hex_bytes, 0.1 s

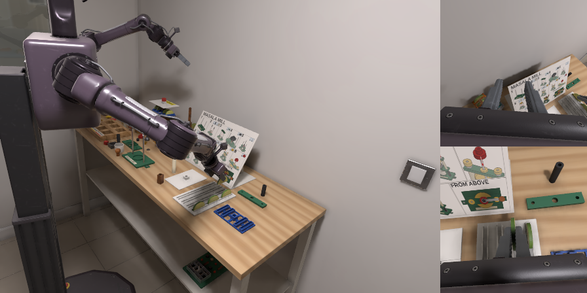R 75 628 1087, 45 79 42, 68 0 -73, 6. L -155 196 1510, 77 62 14, 19 0 -98, 37. Base. Camera 721, 4 40 92, 99 -10 0

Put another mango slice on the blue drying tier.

7D28A87D5800800800EEC800800800800800800AA0800800800
